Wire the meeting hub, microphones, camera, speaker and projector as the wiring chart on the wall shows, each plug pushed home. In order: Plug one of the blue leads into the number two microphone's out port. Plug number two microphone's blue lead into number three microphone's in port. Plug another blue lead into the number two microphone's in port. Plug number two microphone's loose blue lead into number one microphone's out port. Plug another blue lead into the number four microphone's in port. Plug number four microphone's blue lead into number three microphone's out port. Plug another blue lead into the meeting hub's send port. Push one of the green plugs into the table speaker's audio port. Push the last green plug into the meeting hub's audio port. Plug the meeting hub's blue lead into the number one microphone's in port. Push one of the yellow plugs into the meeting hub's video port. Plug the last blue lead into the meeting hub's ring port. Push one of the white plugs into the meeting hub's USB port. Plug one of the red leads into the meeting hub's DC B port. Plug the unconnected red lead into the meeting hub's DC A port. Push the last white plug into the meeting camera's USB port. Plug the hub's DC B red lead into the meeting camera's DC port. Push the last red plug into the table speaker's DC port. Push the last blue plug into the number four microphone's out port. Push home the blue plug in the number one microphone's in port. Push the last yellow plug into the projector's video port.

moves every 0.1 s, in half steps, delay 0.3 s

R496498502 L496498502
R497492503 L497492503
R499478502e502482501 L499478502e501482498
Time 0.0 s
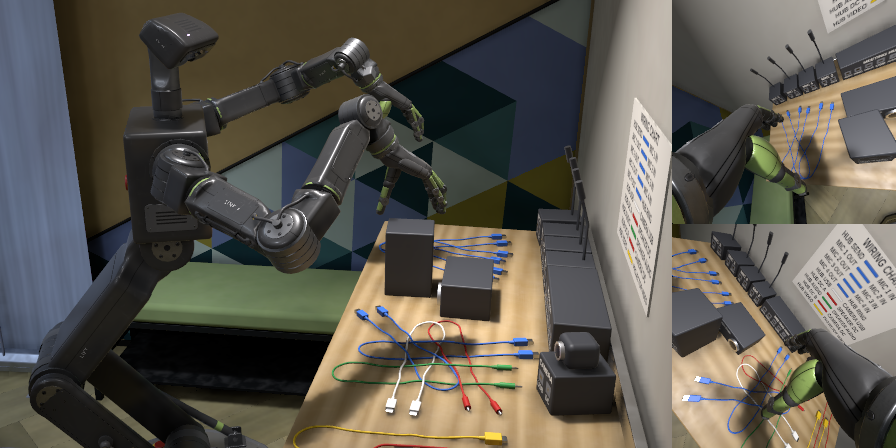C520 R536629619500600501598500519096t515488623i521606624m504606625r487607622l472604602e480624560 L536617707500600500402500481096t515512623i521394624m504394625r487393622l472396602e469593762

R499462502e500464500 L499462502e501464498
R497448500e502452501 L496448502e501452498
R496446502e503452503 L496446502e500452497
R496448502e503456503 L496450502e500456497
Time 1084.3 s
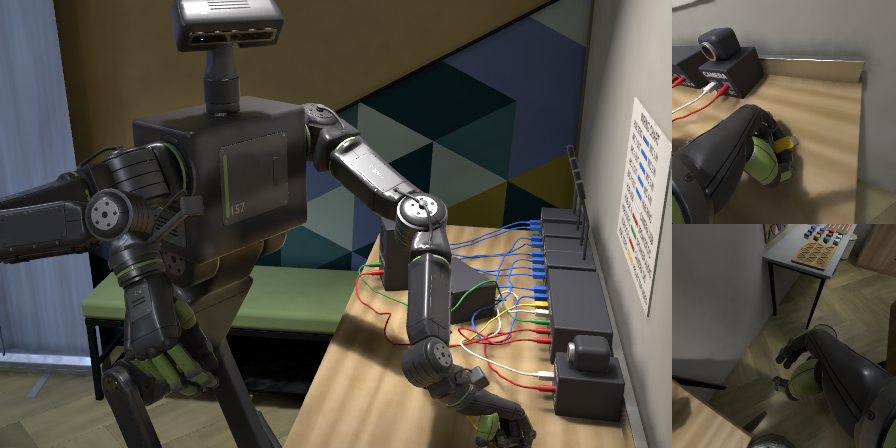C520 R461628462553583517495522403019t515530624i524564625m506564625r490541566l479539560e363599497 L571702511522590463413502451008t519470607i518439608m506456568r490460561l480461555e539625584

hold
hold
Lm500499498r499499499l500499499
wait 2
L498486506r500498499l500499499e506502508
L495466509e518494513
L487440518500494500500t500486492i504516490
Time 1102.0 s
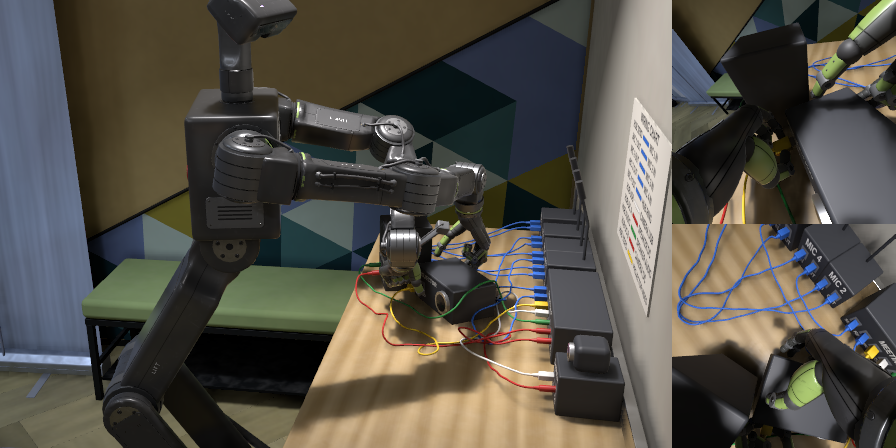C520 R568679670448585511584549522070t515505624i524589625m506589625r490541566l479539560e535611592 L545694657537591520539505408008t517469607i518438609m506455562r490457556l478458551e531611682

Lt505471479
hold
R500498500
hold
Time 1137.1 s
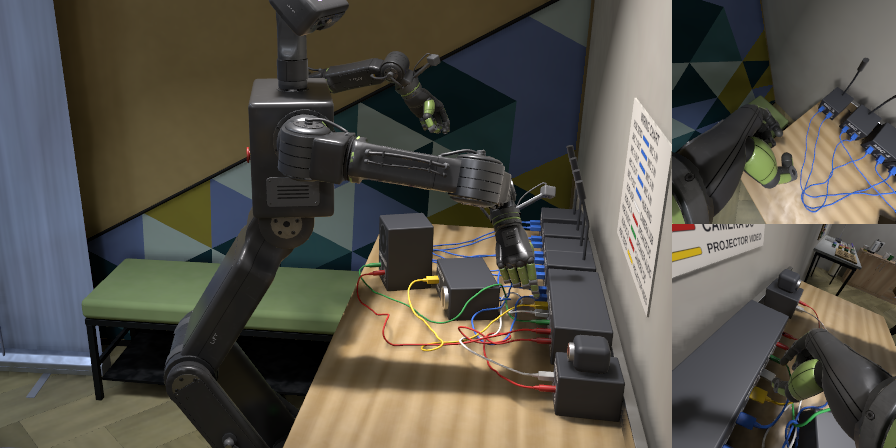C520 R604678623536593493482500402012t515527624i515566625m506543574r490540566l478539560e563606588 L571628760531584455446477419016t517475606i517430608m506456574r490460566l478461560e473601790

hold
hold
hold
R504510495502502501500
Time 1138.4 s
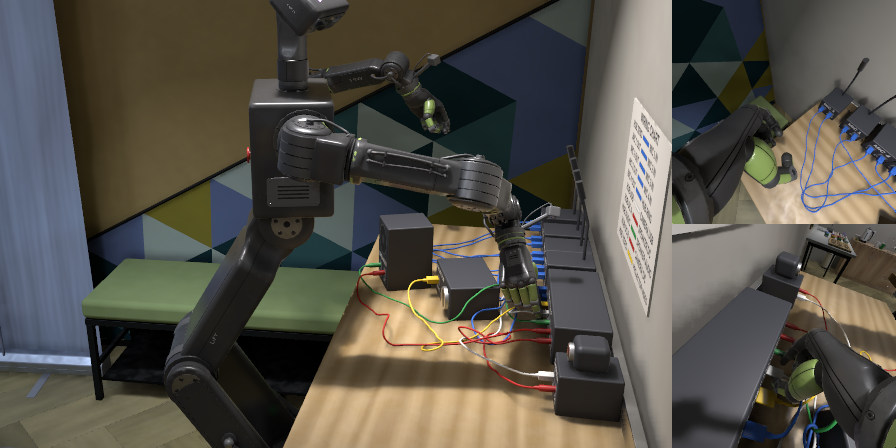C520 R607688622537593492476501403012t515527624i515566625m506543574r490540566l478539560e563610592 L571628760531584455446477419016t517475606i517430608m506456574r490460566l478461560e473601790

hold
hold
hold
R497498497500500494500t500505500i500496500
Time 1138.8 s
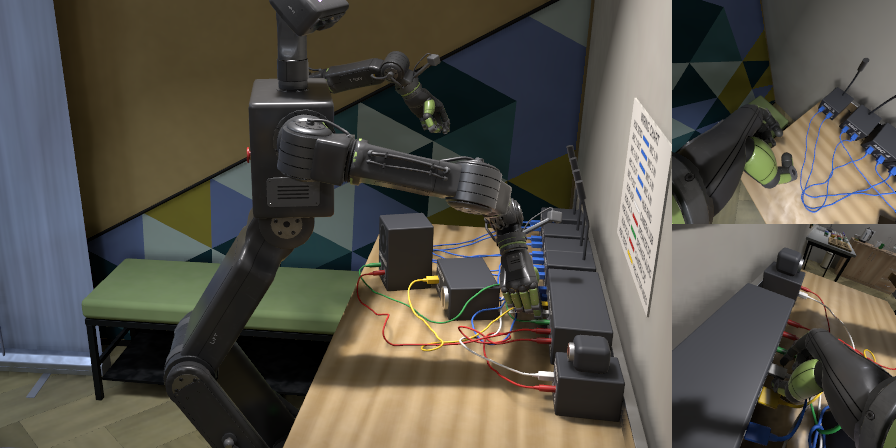C520 R607690622536593492476501403012t515527624i515566625m506543574r490540566l478539560e563611593 L571628760531584455446477419016t517475606i517430608m506456574r490460566l478461560e473601790

R497498497499500489500
R495498496498500487500t499500500i500496500
R495498496498500490500t500498500i500496500
R498498496500500494500i500496500
Ri500496500
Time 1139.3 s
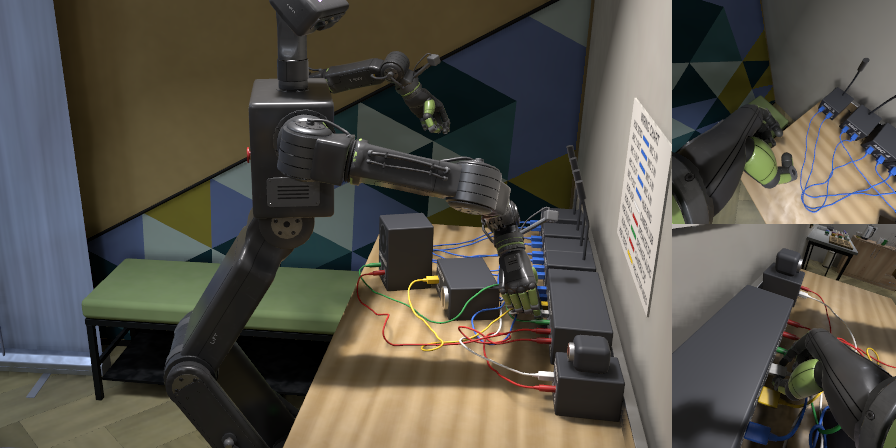C520 R607690622541591492476502403008t515530624i515563625m506543574r490540566l478539560e563611593 L571628760531584455446477419016t517475606i517430608m506456574r490460566l478461560e473601790

Ri500495500
hold
Rt501509498i501493497r500500499l500500499
Rt503527491i505477489m500500497r500500497l501500497
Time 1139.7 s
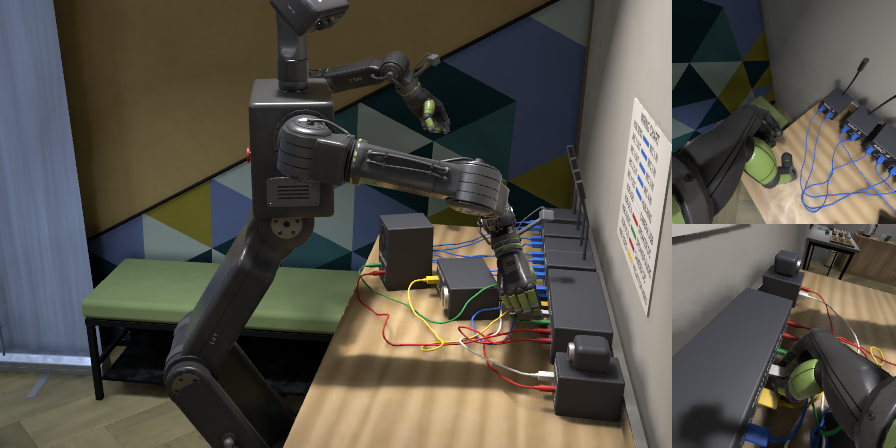C520 R607690622544589491476502403008t515528624i516559625m506543574r490540566l478539560e563611592 L571628760531584455446477419016t517475606i517430608m506456574r490460566l478461560e473601790

Rt505541480i508464477
R497498497t506544476i509461473m500500497r500500497
R497498497t506544477i509460473m500500497r500500497l501500497
R500498497t506543477m500500497r500500497
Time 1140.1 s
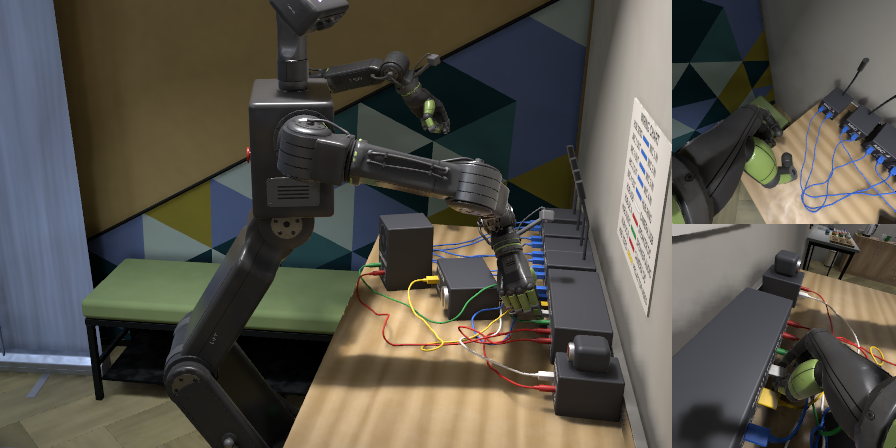C520 R607690622544589491476502403005t515530624i516556625m506543573r490540564l479539558e563612592 L571628760531584455446477419016t517475606i517430608m506456574r490460566l478461560e473601790

R503498497500502500500m500500497r500500497
R503498497t507542477m500500497r500500497l500500498
R504498495
Ri509459472m500500497r500501497l500500498
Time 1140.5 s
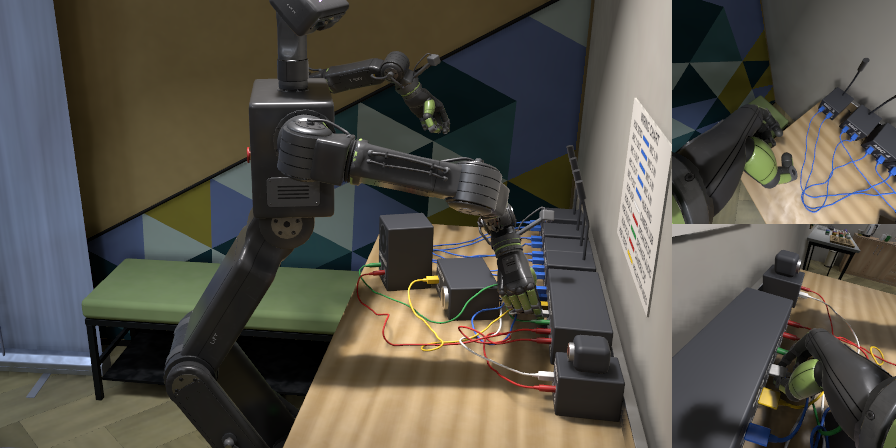C520 R607690622544589491476502403003t514532624i516556625m506544569r490540561l479539555e563612592 L571628760531584455446477419016t517475606i517430608m506456574r490460566l478461560e473601790

R504498495
Rm500500497l500501498
hold
Rm500501498r499501499
hold
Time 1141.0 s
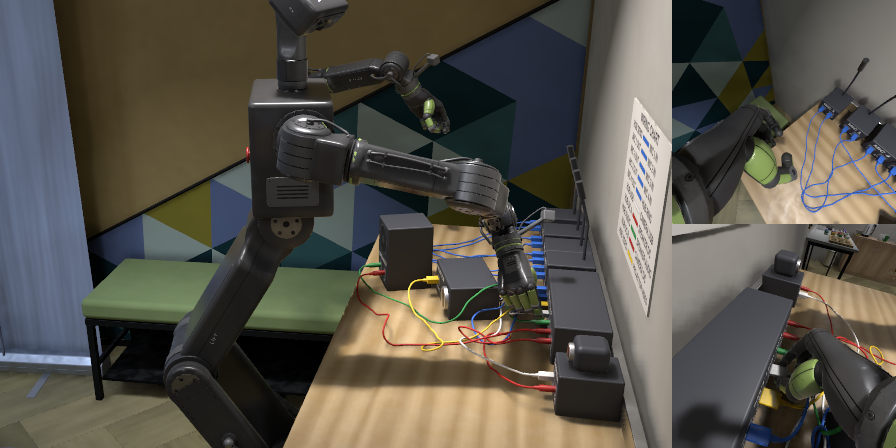C520 R607690622544589491475502403003t513532623i516557625m507544566r490540558l479539553e563612593 L571628760532584455446477419016t517475606i517430608m506456574r490460566l478461560e473601790

R504498495t508541477m500501499r500502499l500501499
R505498497500502497500
R507498495500504497500
R508498494500504497500
R510498495498504496500
Rt510540478i510458472r499501500
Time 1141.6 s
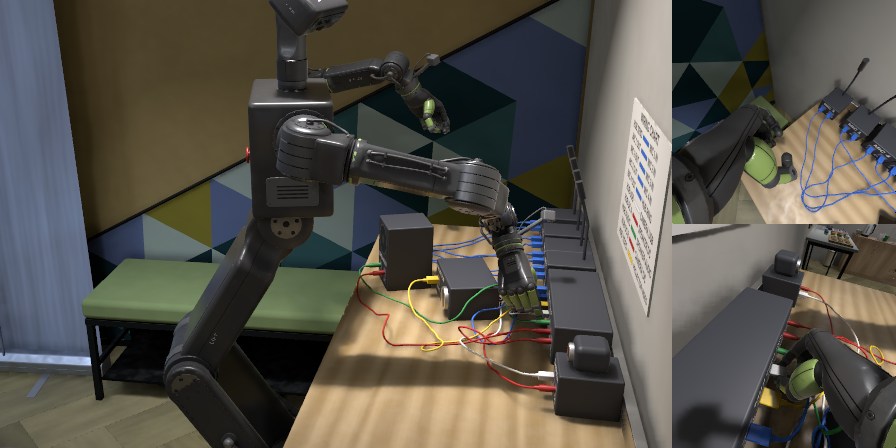C520 R608690622544589490475502403003t513532623i516557625m507545563r490542556l478541551e563612593 L571628760532584455446477419016t517475606i517430608m506456574r490460566l478461560e473601790

hold
hold
R502498494501498498500t510537481i509461475
R497498495501496498500t510536482i509462477
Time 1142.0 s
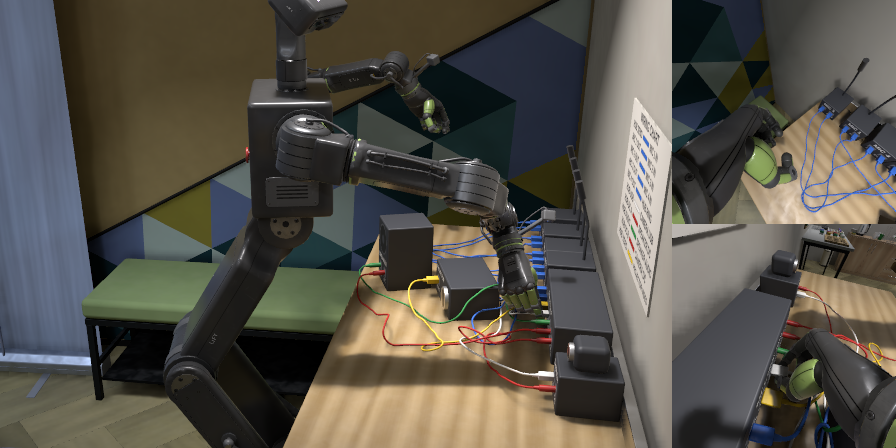C520 R608690622545589489472502404003t512533623i516558625m507545563r490543556l478541551e563612594 L571628760532584455445477419016t517475606i517430608m506456574r490460566l478461560e473601790

R494498498500496497500t509535483i508463478
R490498499498496499500t508534484i508465480
hold
Rt506534484
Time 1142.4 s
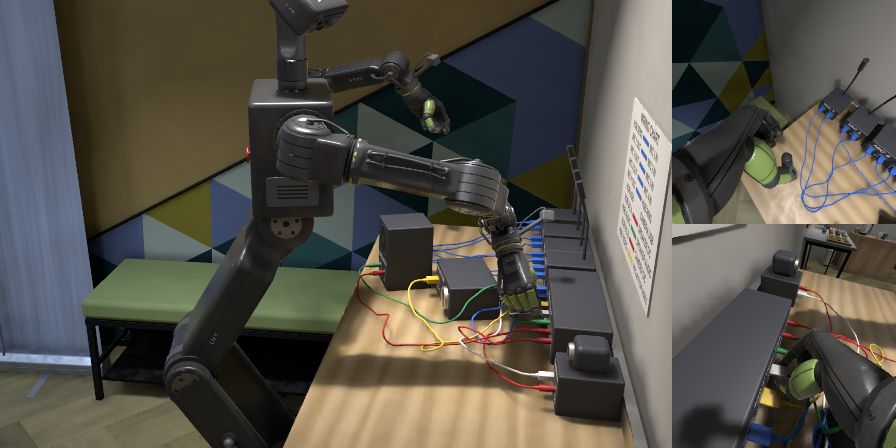C520 R607690622545589490474502403004t514532623i516557625m507545563r490543556l478541551e563612593 L571628760531584455446477419016t517475606i517430608m506456574r490460566l478461560e473601790

hold
Ri507467481
Rt505534485
hold
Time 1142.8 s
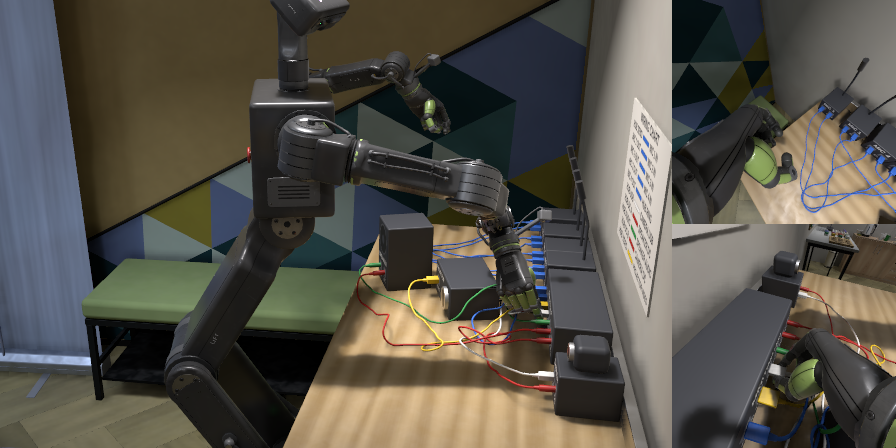C520 R607690622546588490476502403004t516531624i516556625m507545563r490543556l478541551e563612593 L571628760531584455446477419016t517475606i517430608m506456574r490460566l478461560e473601790

Rt504526490i505474487
R497498497t501509498i501491497
R498498499t500499500i500501500
Rt500498500i500503500
R498500499t500496499i499505500
Ri499508500m500499505r500498503l500500503
R498496499t499498500m500499504r500499503l500499503
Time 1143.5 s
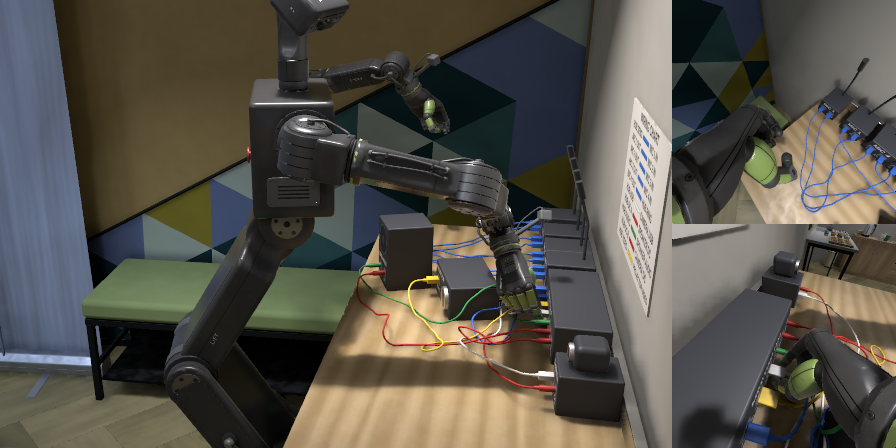C520 R607690622546588490475502403007t516529624i516557625m507545563r490543556l478541551e563612593 L571628760532584455445477419016t517475606i517430608m506456574r490460566l478461560e473601790

R493486499m500499508r500498506l501498506
R489476501i500501500m500500504r500499503l500499503
R486472501t500502500m500501504l500500502
R487476499t500502500m500500502r500500502l500500502
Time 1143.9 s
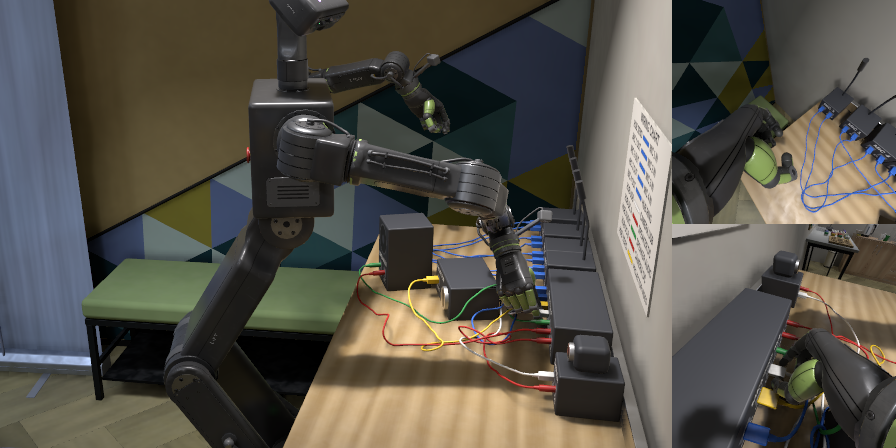C520 R607690622546588490475502403013t516526623i515565625m507544566r490542558l478541553e563612593 L571628760531584455445477419016t517475606i517430608m506456574r490460566l478461560e473601790

R491484498m499500502r500501503
Rm499500502r500500502
R498498499m500500502r500500502l501500502
Rm500500502
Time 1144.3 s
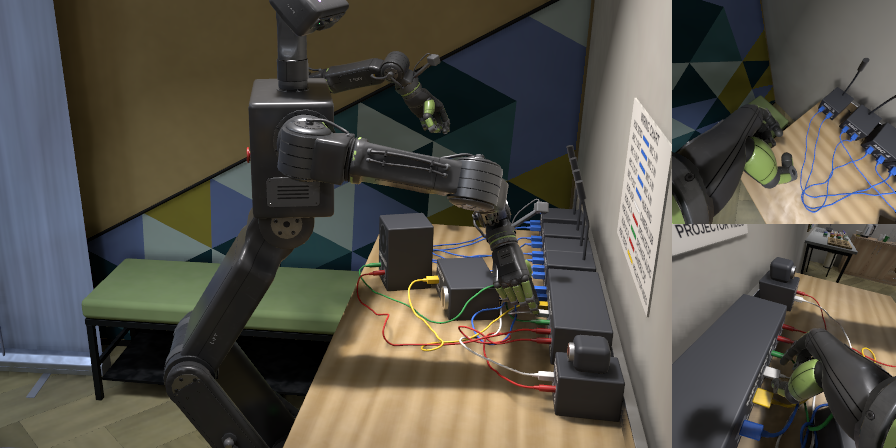C520 R605685622546588490476502403013t515527624i515566625m507544571r490541562l478540556e564609591 L571628760531584455445477419016t517475606i517430608m506456574r490460566l478461560e473601790

hold
Rr500499501
hold
Rr500499501
R499498502t500498500i500501500
R502496513502500504500
R507496525503500508500
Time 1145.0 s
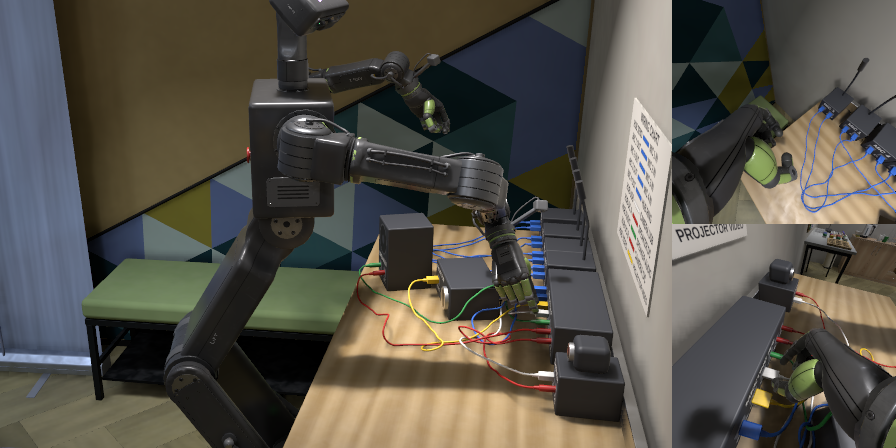C520 R604685622546588490475502403012t515527624i515566625m506544574r490540566l479540559e564609591 L571628760531584455446477419016t517475606i517430608m506456574r490460566l478461560e473601790

R511496533504500511500
R513496537504500511500
R512502529502500510500
R508508515
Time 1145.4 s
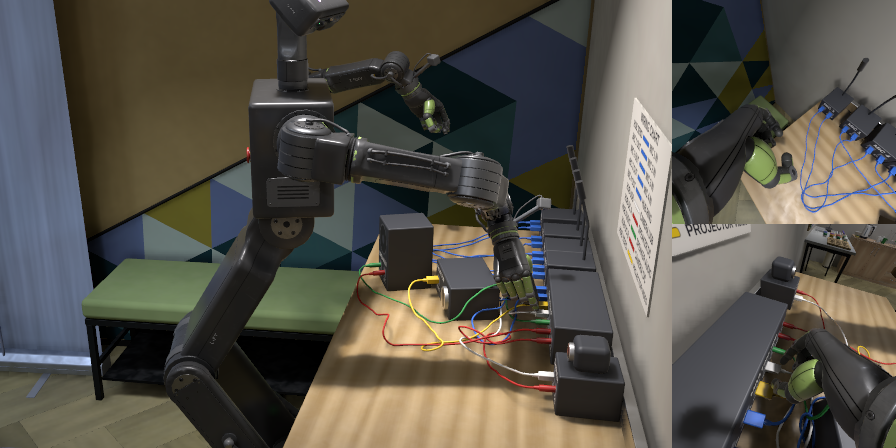C520 R606684626542590491475502403015t515526624i516567625m506544574r490540566l479540559e564609594 L571628760531584455446477419016t517475606i517430608m506456574r490460566l478461560e473601790

R505506504
hold
hold
hold
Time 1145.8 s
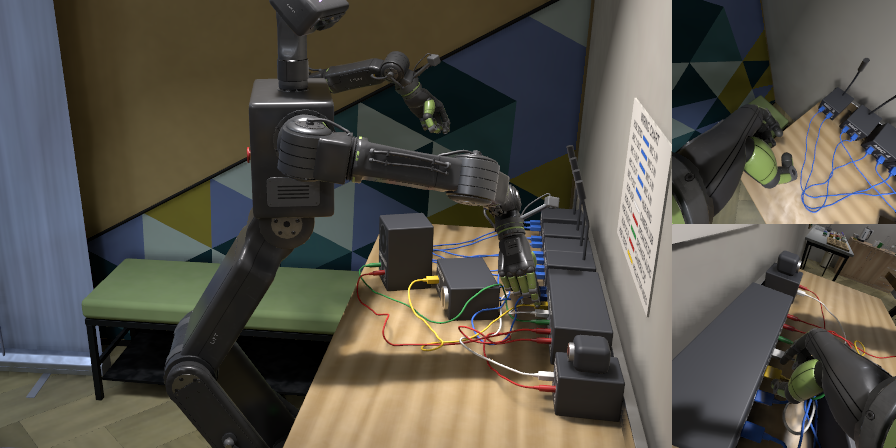C520 R608686632537593492475502403015t515525624i516567625m506544574r490540566l479540559e564610601 L571628760531584455446477419016t517475606i517430608m506456574r490460566l478461560e473601790

hold
R500506500
R501516498
R503520497
R503516497
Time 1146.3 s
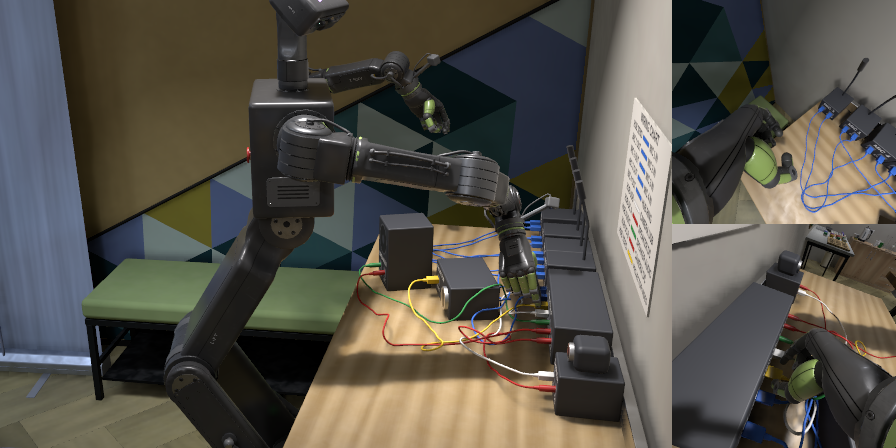C520 R608686632537593492475502403015t515525624i516567625m506544574r490540566l479540559e564610601 L571628760531584455445477419016t517475606i517430608m506456574r490460566l478461560e473601790

R503508497i499501500
R500502497
hold
Rt500499501i500503501
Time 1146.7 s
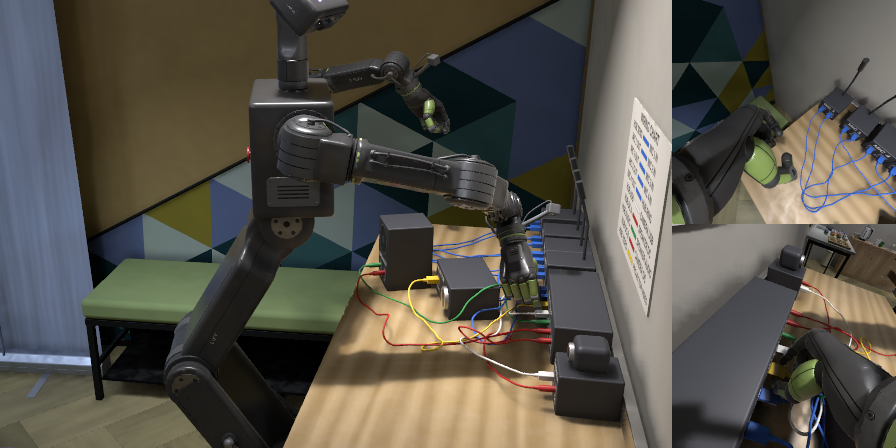C520 R609690632537593492475502403014t515526624i516566625m506544574r490540566l479540559e563613602 L571628760531584455446477419016t517475606i517430608m506456574r490460566l478461560e473601790

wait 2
Rt500505500i500496500
Rt500506500i500495500
Rt500506500i500494500
Rt499500500i500494500
Rt500509498i501492498
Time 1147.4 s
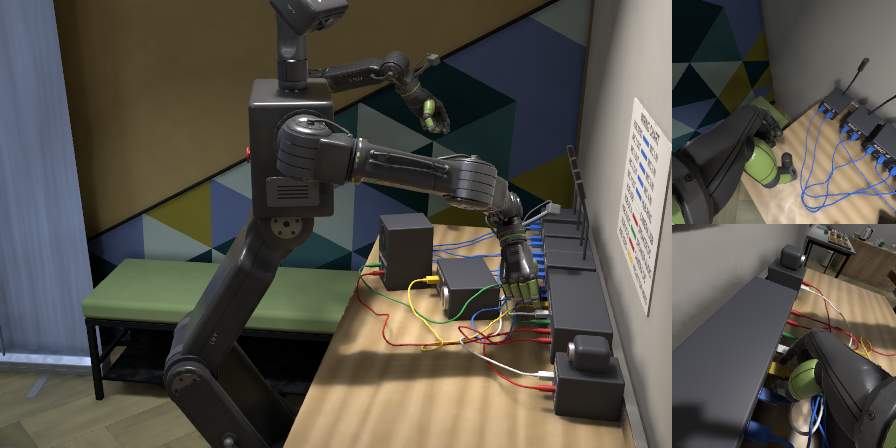C520 R609690632537593492475502403013t515527625i515566626m506544574r490540566l479540559e563613603 L571628760531584455446477419016t517475606i517430608m506456574r490460566l478461560e473601790

Rt502526490i504477490m500500497r500500498l500500498
Rt505541480i507465480r500500497
Rt506544476i508461476m500500497l501500497
Rt507544477i509461476m500500497r500500497
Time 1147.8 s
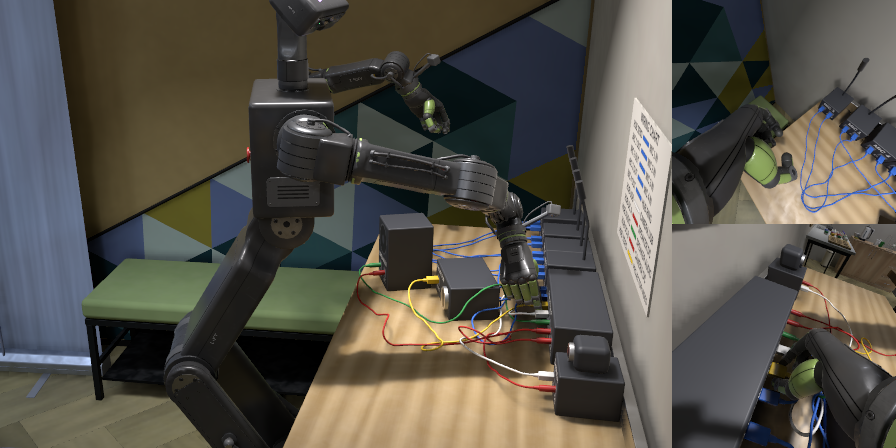C520 R609690632537593492475502403007t515530625i515560626m506544574r490540566l479540559e563613603 L571628760531584455445477419016t517475606i517430608m506456574r490460566l478461560e473601790

Rm500500497r500500497l501501498
Ri508460476m500500497l500500498
Rm500500497r500500497l500500498
hold
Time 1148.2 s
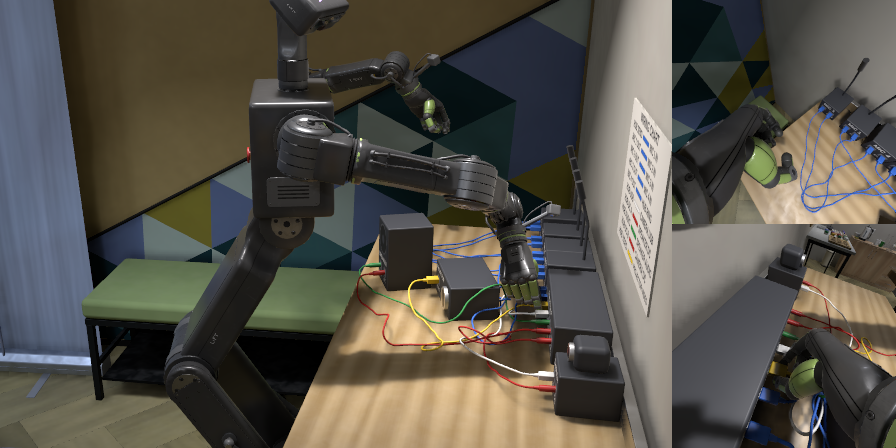C520 R609690632537593492475502403005t515532624i516560625m506544570r490540562l479540556e563613603 L571628760531584455446477419016t517475606i517430608m506456574r490460566l478461560e473601790

R500498497m500500497r500501497l500501498
R501498496
R504498495m500500497r500501498l500501498
R504498495500500500500
R504498495
Rm500501499r500501499l500501499
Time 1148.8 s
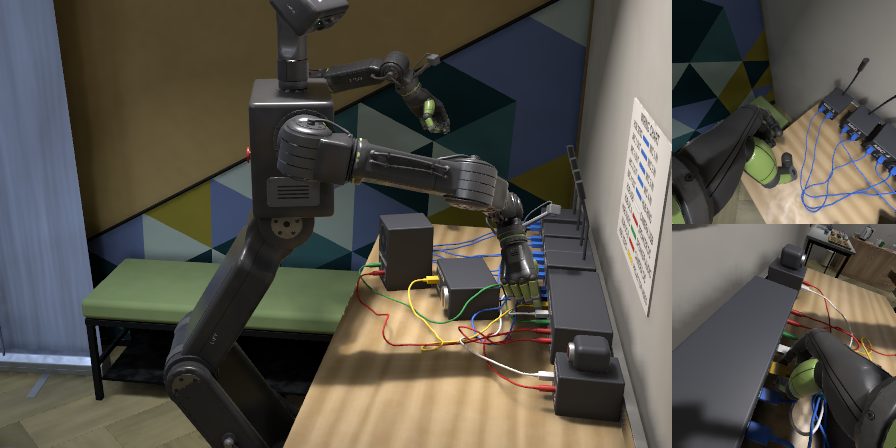C520 R609690632537593492475502403006t515532624i516561625m506544565r490541558l478541553e563613603 L571628760532584455446477419016t517475606i517430608m506456574r490460566l478461560e473601790

hold
hold
R507498495500504500500t508544475i509459474r499502499
R510498495500508500500
R511498494500510497500
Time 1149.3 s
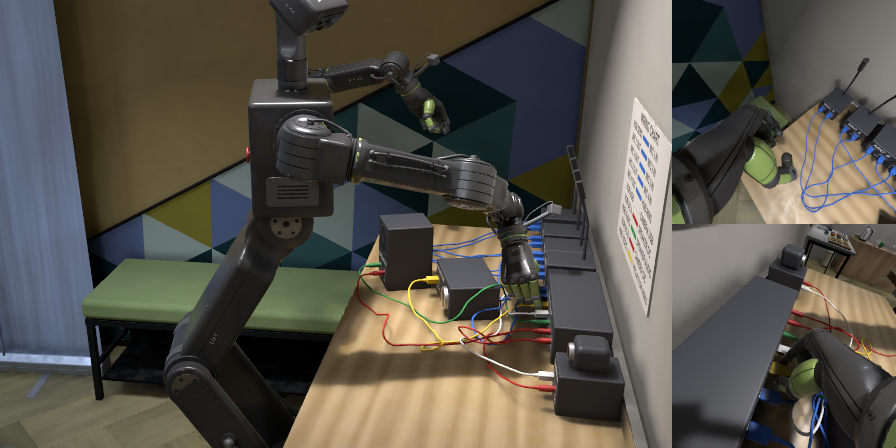C520 R609690632536593492476502403006t514532624i516561625m506545563r490542556l478542551e563613603 L571628760532584455446477419016t517475606i517430608m506456574r490460566l478461560e473601790

R512498492500508497500i510457473
hold
hold
R509498492498502499500
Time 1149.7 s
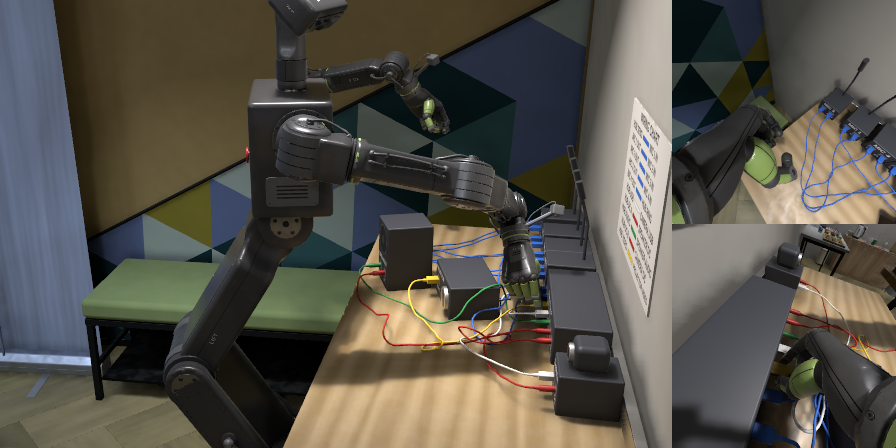C520 R610690632535593491471502404005t512533624i515562625m506545563r490543556l478542551e563614605 L571628760532584455446477419016t517475606i517430608m506456574r490460566l478461560e473601790

Rt512542477
hold
hold
R504498493500496497500t512540478i510458475
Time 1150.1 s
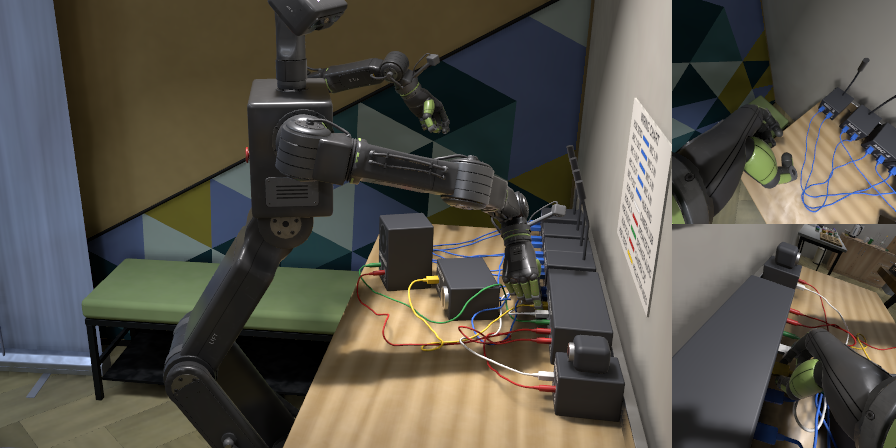C520 R610690632535593490469501405005t511534623i515563625m506545563r490543556l478542551e563614606 L571628760532584455446477419016t517475606i517430608m506456574r490460566l478461560e473601790

R498498493500492497500t512539480i509459477
R492498493500492497500t511538480i509460478 L500498497
R490498496501492498500
R490498496t509538481i509461479
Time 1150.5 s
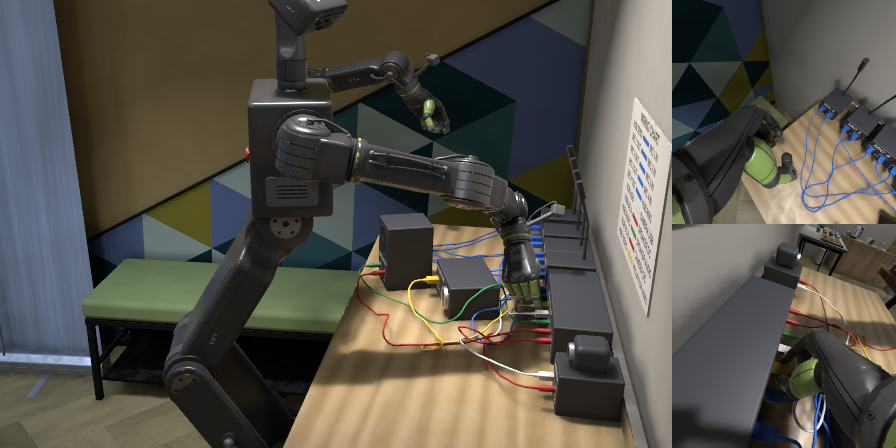C520 R610690632535593491471501404005t513533624i515562625m506545563r490543556l478542551e563614605 L571628760531584455445477419016t517475606i517430608m506456574r490460566l478461560e473601790

R493498496500498500500
R493498496t507537481i508462479
Ri508463480
hold
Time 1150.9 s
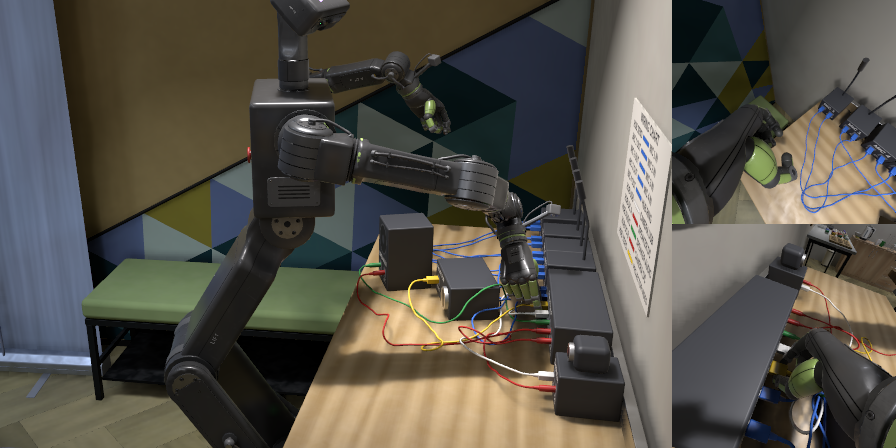C520 R609690632537593493476502403006t516532624i515562625m506545563r490543556l478542551e564613603 L571628760531584455446477419016t517475606i517430608m506456574r490460566l478461560e473601790

hold
R494500500500506500500t505535483i507466482
R495500503500512500500t505533485i506468484
R495500503500512500500t505532486i506469485
Rt505531487i506470486
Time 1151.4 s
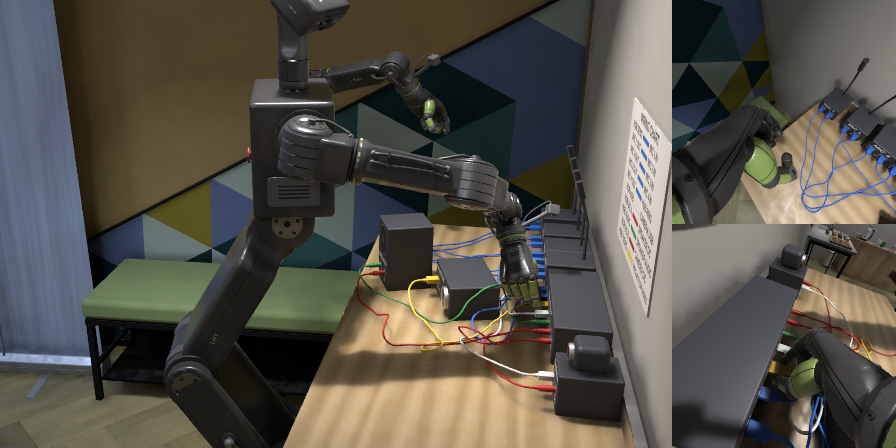C520 R609690632537593493476502403006t517532624i516561625m506545563r490543556l478542551e563613602 L571628760531584455446477419016t517475606i517430608m506456574r490460566l478461560e473601790

R494498498502500501500t504530487
R493498496502496501500t504530488i505471487
R493498496502496501500
hold
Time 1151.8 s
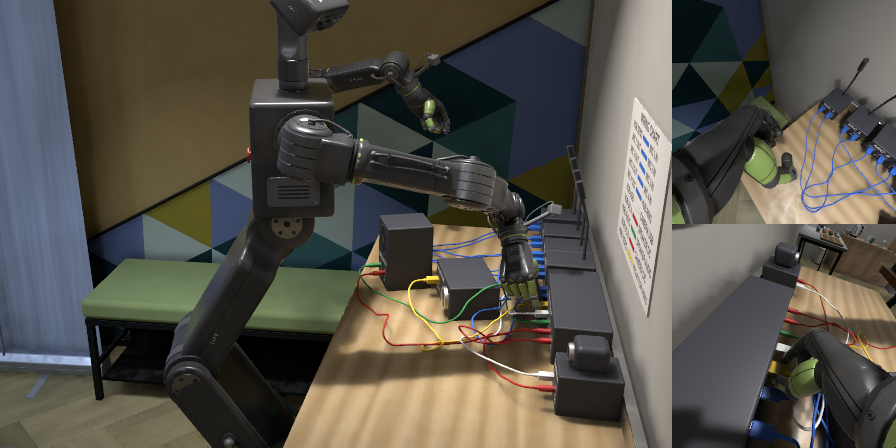C520 R609690633537592490470502405006t516532624i516561625m506545563r490543556l478542551e563614605 L571628760531584455445477419016t517475606i517430608m506456574r490460566l478461560e473601790

hold
hold
Rt504530488i504473488
hold
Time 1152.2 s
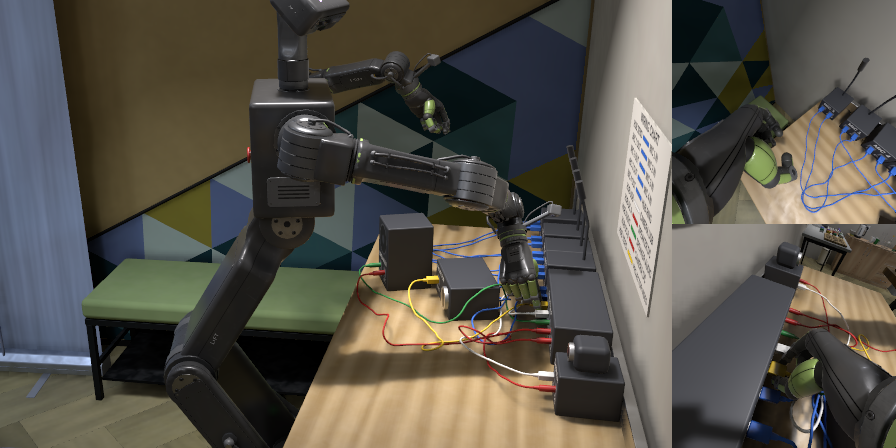C520 R609690633536593492472502404007t517531625i517560625m506545563r490543556l478542551e563613603 L571628760531584455446477419016t517475606i517430608m506456574r490460566l478461560e473601790

hold
R498498499t505537482i507467482
R501498498t505539481i507465481
R503498497
R504498495500500500500i508464480
